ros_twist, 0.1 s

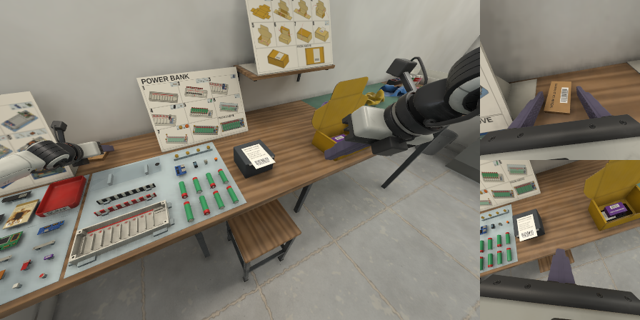R 472 -239 180, 50 16 -85, 2 -99 -17, 0. L 672 596 24, 75 32 -58, 39 -92 0, 84. Base. Head 0 43. Camera 153 0 456, 73 0 -68, 0 -100 0

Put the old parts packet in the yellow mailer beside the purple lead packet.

right_twist: {linear: {x: 0.000, y: 0.000, z: 0.000}, angular: {x: 0.00, y: 0.00, z: 0.00}}
right_gripper: {position: 0.000}
left_twist: {linear: {x: 0.004, y: 0.003, z: -0.011}, angular: {x: 0.00, y: 0.00, z: 0.00}}
left_gripper: {position: 0.084}
cmd_vel: {linear: {x: 0.000, y: 0.000}, angular: {z: 0.00}}
head: {pan: 0.00, tilt: 0.00}
